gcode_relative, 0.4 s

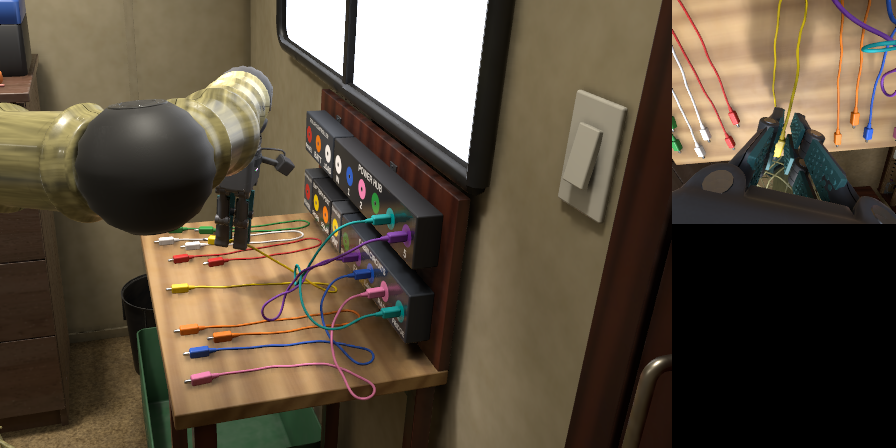R 557 -347 868, -6 6 -100, -72 -69 0, 12. Camera -18 -1250 1366, 60 69 -41, 76 -65 4

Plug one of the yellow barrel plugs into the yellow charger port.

G91 G1 X38.9 Y6.0 Z81.6 A0.1 B0.0 C-45.4 S0.1
